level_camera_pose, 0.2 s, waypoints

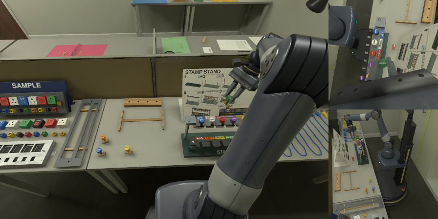R 281 448 445, -37 91 -19, -45 0 89, 22. Head -3 50. Camera 717, 0 77 64, 100 0 0
R570612361463591481455500589022 E500500

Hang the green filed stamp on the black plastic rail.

R571608351459591493483500599000 E499500
